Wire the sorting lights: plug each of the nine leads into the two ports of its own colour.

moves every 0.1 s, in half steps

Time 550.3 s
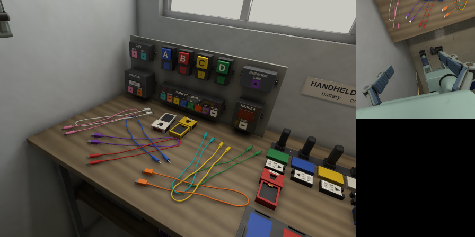C531 R403526367500600500585500447138e396453280

hold
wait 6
Re508500500
hold
hold
hold
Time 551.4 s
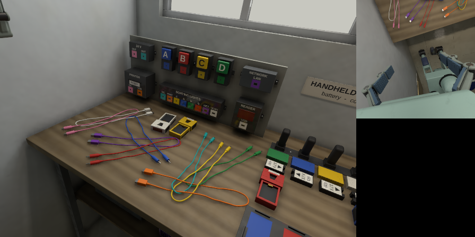C531 R403526367500600500585500447138e397453280

hold
B502500500
B511499500
B526499500
B540498500
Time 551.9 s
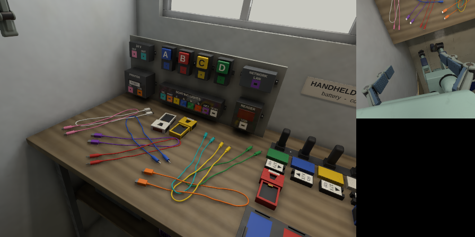C531 R405526371500600500585500447138e400453284

B550498500
B556497500
B558497500
B554497500
B547498500
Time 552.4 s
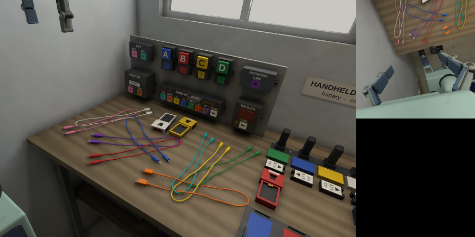C531 R423526396500600500585500447138e417453308

B536498500
B521499500
B507500500
hold
hold
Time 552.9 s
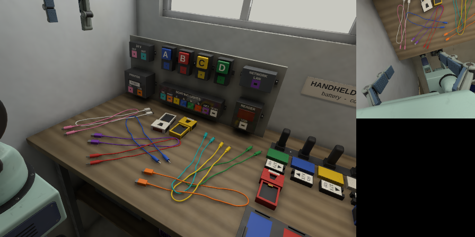C531 R428526404500600500585500447138e423453317

hold
hold
R499506502502494499500
R495516503504486499490
R488532509505470497500
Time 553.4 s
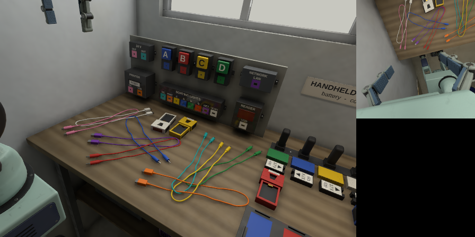C531 R428527404500600501586500449138e422453316

R483548515509454495478
R479566520514438496500
R475576523518428497484
R471582524521424501500
R469584525519422503480
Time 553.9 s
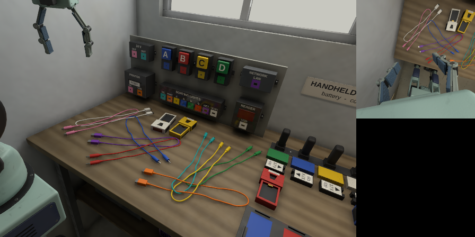C531 R422546410499599514600500508101e422453315

R471584524518422506500
R472584526519420507480
R472584526518420512500
R471584524516422512479
R471584524514422515500
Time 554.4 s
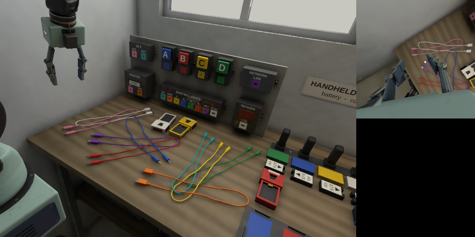C531 R414570417476595520566500575070e427455329

R471582524511422518481
R471584524507420519500
R469586523505420519481
R469586523503420520500
R472582520501422518485
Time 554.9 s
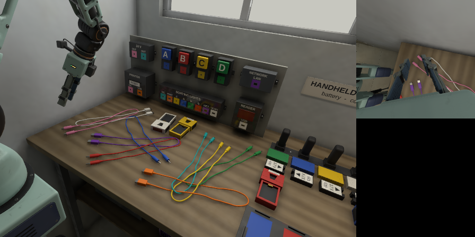C531 R405593423452587497496501600038e443471361

R479572516500436516500
R482562511499448513496
R489544507500466506500
R493526504499480504500
R496512501
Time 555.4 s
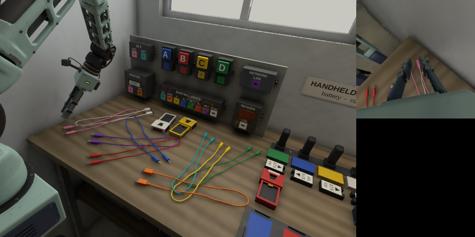C531 R401607426449582474454500589029e448491380

R500504500500498500500
hold
hold
R505512503
R510524506500498500500
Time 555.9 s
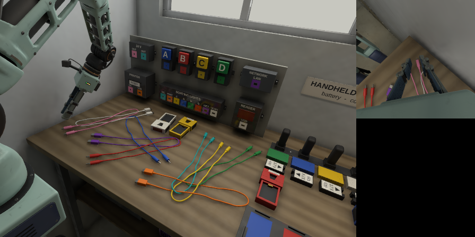C531 R402609426449582473454500589029e449493381

R517538508
R519548507500498500500
R516540506
R509526504
R502512501502500499500
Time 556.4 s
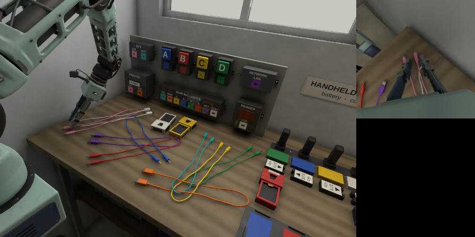C531 R405619428449582472452500588029e451500385

R500504500
hold
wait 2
R498502499
R493506498
R491508496
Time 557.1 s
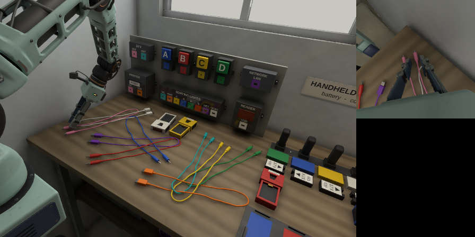C531 R405620428450582473452500588029e451501385

R491508496
R493506498
R493506498
R493508498
R493508496
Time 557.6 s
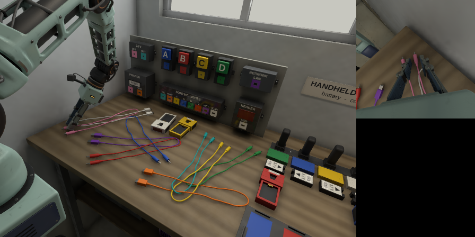C531 R403622427450582473452500588029e450501386

R493506496
R500500500
hold
hold
hold
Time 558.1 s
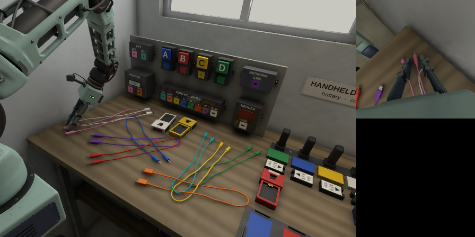C531 R403622427450582472452500588029e450501386

hold
hold
R500500500500500500471
hold
hold
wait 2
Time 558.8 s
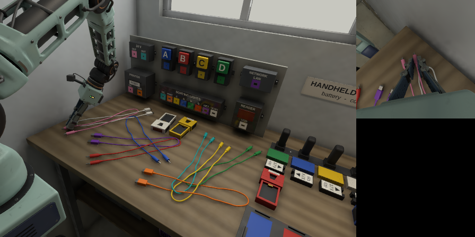C531 R403622427450582473452500588012e450501386

hold
hold
hold
R502490499
R502478501499502498500
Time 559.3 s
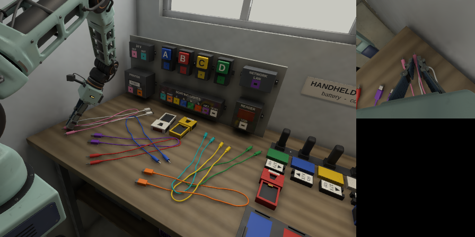C531 R403621427450582473452500588011e450501386

R508460508501506498500
R512444513503514495500
R521424523502524491500
R525414531503534489500
R529414538505544486500
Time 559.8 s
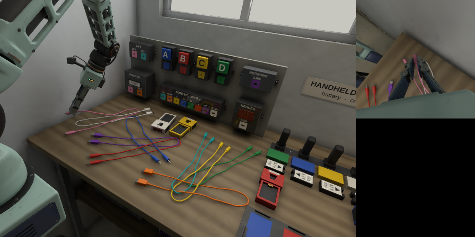C531 R407604432451586484469500595011e449487377

R532424541502552485500
R534442549500560485500
R534464551499566488500
R535484555500572492500
R536496559498578494500e467484492
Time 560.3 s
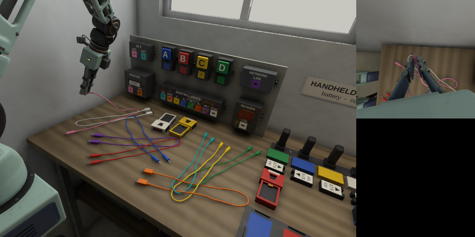C531 R417590445461591511528501596011e442475366

R536504559498578494500
R537506561497580495500
R538506558497582495500
R538506558497582495500
R536506557495580495500
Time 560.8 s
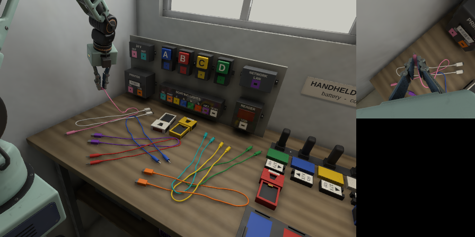C531 R427592461481594530586501551011e430475369

R536506557495580497500
R536506557498580499500
R535506555501576498500
R530510550514568496500
R526514545525560493500
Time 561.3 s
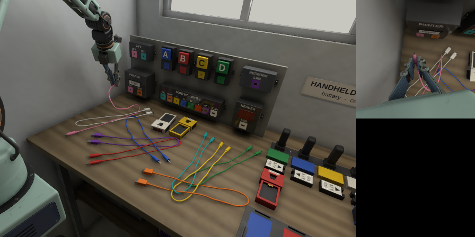C531 R437594476507593535598500481011e413483378

R524518535533546491500
R520524530536532486500
R517524524528520488500
R512522522516510491500
R510516514507504496500
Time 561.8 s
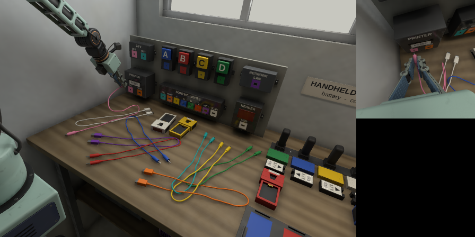C531 R442599484527580554589500455011e399490380

R506512509
hold
hold
hold
hold
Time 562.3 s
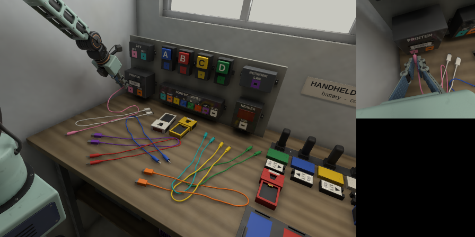C531 R443600486527579554589501455011e399492381

R500502500
hold
hold
hold
hold
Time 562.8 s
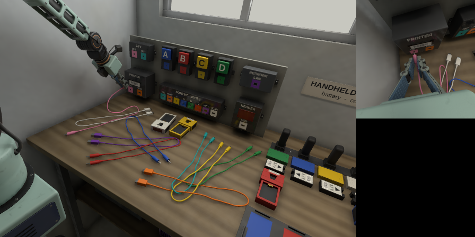C531 R443601486527579554589501455011e399492381

hold
hold
hold
hold
hold
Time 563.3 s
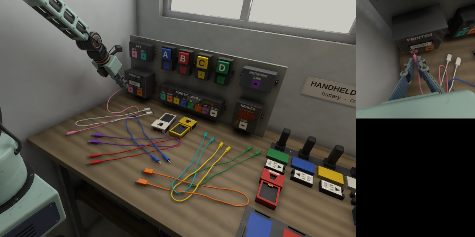C531 R443601486527579554589501455011e399492381

R499508502
R497516505
R494526508500502500500
R492532508500504500500
R494528508
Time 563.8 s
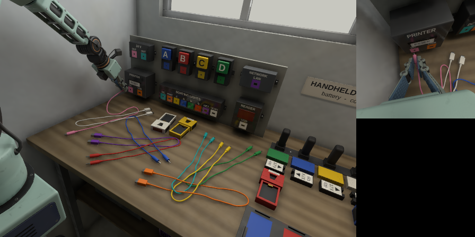C531 R441606487528580554588501453011e398496384

R497520505
R499510502
hold
R500500500498502501500
hold
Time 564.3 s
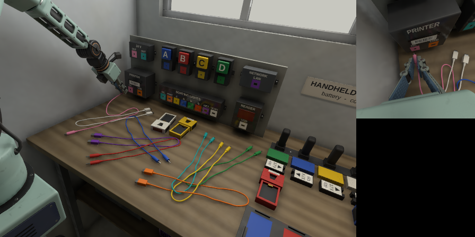C531 R441609488528580553588500453011e397499385

hold
hold
R504498501
R509498504
R512498505
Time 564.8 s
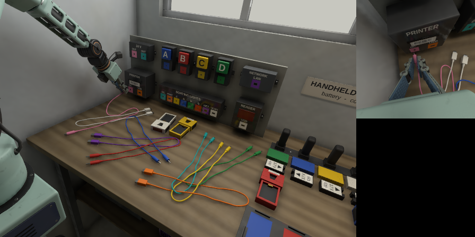C531 R442608488529580553588500452011e397499385

R510500506
R506500507
R506500509
R507500511
R507500511
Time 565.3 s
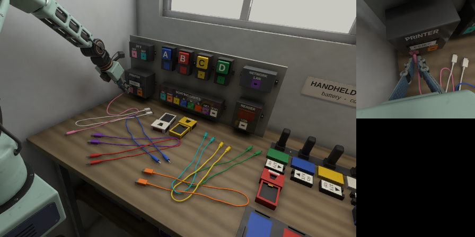C531 R444608490528580552588500452011e399500387

R507498512502500499500
R509498516503500497500
R509496518
R511494520506500498500
R513494524
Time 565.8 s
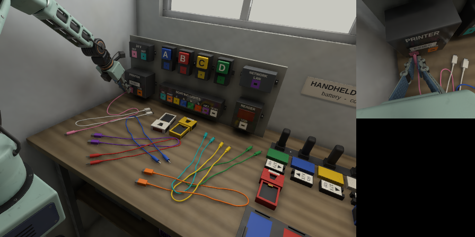C531 R444609491528581552588500452011e399502387

R515494527508498498500
R517492531
R498504499498500501500
R497504495
hold
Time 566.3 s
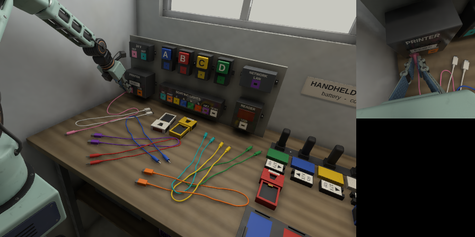C531 R445608492528581552588500452011e400501388

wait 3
R497504495
R495504491
hold
hold
R498504499
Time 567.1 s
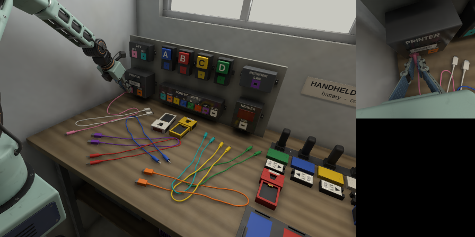C531 R445608492528580553588500452011e400501387

R501504504
R503504505
R501504504500500500500
R501504502
R500504500
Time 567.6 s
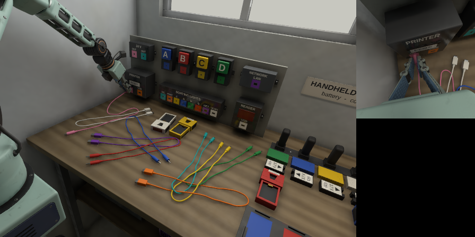C531 R445608492528581552588500452011e400502388

hold
R500504500
hold
hold
R500504500500500500511
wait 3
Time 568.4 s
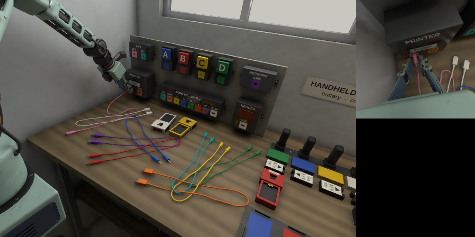C531 R445609492528581552588500452022e400502388

R497496497
R494492491
R490484484495498503500
R487480476488494507500
R485484467482484509500
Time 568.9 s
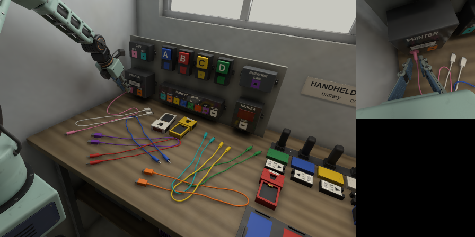C531 R443606489525584549589500454022e402498386

R478490456477468508500
R473496445479450508500
R471502437485434504500
R465504433490422503503
R462506429492418500500
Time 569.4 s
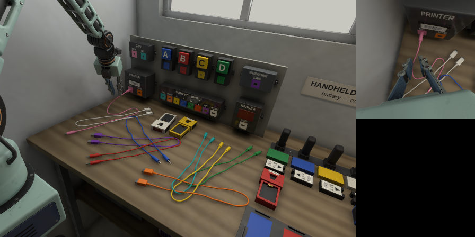C531 R435605473499591541600500502023e425484379

R461506425494416500500
R461506425494416500500
R463506425493416498500
R463508425493414498500e550502487
R463508425495416497500
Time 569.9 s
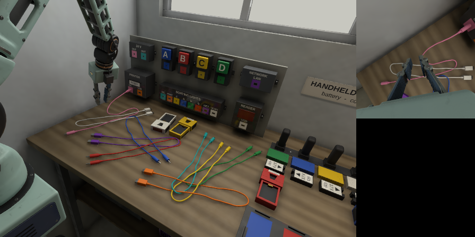C531 R425607453475594524569499573025e445481372

R463508425495416497500
R465508424497418495503
R463508425497418495500
R466508426498418494500
R465508424498416494500
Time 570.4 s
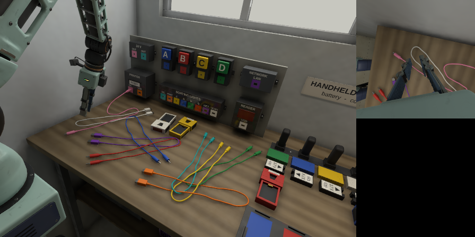C531 R415609433470596500497499600028e450481371

R467508430498422501500
R471508439495434512500
R480510456487448522500
R486512473481464530500
R492510486479480530500
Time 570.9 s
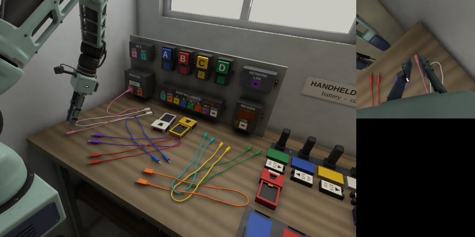C531 R408611418464590475443500582028e457489375

R496508493482492526500
R498504499488498516500
hold
hold
hold
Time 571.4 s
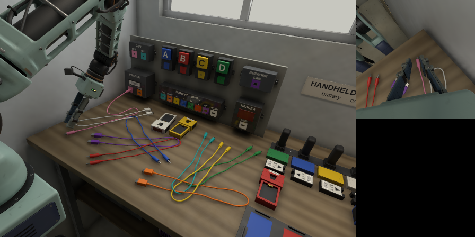C531 R408612417455582465440500580028e463498379

R502510501
R503522503
R504532507
R504534507501500502500
R503528503
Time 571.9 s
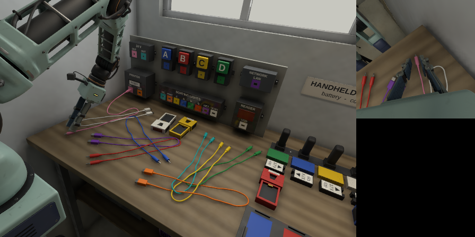C531 R409618418454582465440500580028e463503381

R502520501
R501516502
R500514500
hold
hold
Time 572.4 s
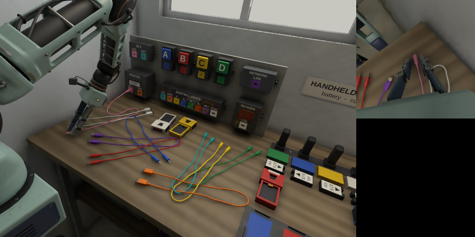C531 R409622419454582465440500580028e464506382

R500504500500500500472
hold
hold
R500504500
hold
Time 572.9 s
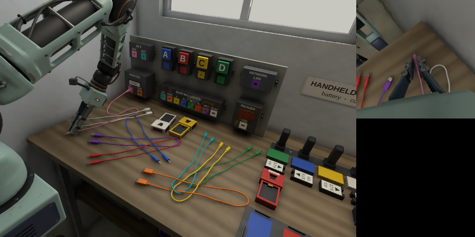C531 R409622419454582465440500580011e464506382

hold
hold
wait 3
R501494502
R503482503
R506458509500508500500e496468485
